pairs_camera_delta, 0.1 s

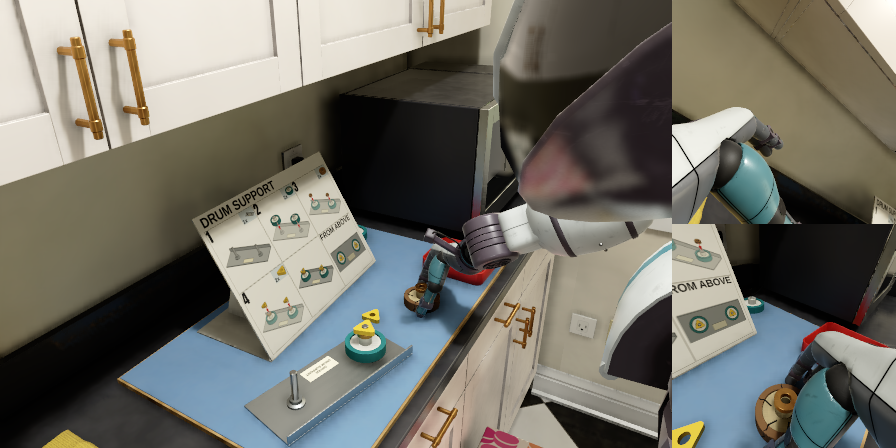R 186 150 1152, -38 80 46, 15 -44 89, 55, tips 21 6 153, 22 109 156, 9 54 90. L -357 244 527, 26 -23 94, 93 32 -18, 119, tips 21 13 152, 30 -130 154, 6 -130 154. Camera 1591, -4 -90 -44

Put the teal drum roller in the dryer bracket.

R: position x=+0 y=-29 z=-13 rotation rx=+0.1 ry=+0.0 rz=+0.0 grip=-9 thumb thumb_x=+0 thumb_y=+8 thumb_z=-3 index index_x=+0 index_y=-5 index_z=-2 middle middle_x=+0 middle_y=+0 middle_z=+3 | L: position x=+0 y=+0 z=+0
